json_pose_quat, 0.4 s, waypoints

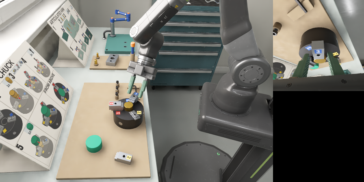R 447 115 108, 10 56 -82, -99 14 -3, 40. Base. Camera 275 678 602, 22 -74 -64, -95 -31 4
{"arm": {"position": [0.447, 0.115, 0.108], "rotation": [0.232, -0.629, 0.719, 0.185], "gripper": 0.040}, "base": [0.000, 0.000, 0.000]}

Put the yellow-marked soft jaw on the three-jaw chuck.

{"arm": {"position": [0.425, 0.171, 0.116], "rotation": [0.081, -0.820, 0.562, 0.073], "gripper": 0.044}}
